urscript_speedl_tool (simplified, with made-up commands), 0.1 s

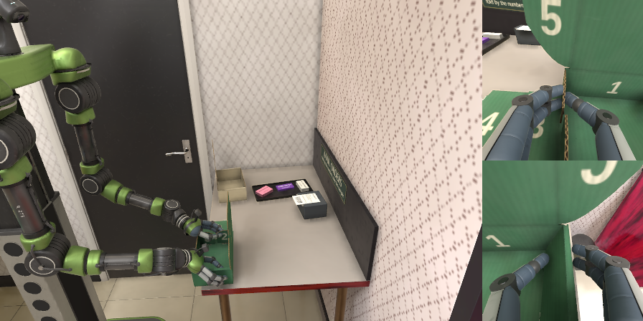R -128 892 856, 79 61 -3, 4 -10 -99, 35, tips 0 -29 146, 12 22 146, -12 22 146. L -148 880 1075, 93 37 1, 1 0 -100, 0, tips 0 8 144, 12 -5 146, -12 -5 145. Base. Camera 1797, -3 45 89, 100 6 0

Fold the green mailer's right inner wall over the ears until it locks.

right: speedl(in_tool([0.005, -0.003, 0.005, -0.03, -0.07, -0.06]), a=5)
right: rq_move(189)
right: set_thumb([0.000, 0.000, 0.000])
right: set_index([0.000, -0.032, 0.001])
right: set_middle([0.000, -0.040, -0.002])
left: speedl(in_tool([0.000, 0.000, 0.000, 0.00, 0.00, 0.00]), a=5)
left: rq_move(255)
left: set_thumb([0.000, 0.000, 0.000])
left: set_index([0.000, 0.000, 0.000])
left: set_middle([0.000, 0.000, 0.000])
set_base([0.000, 0.000, 0.00])
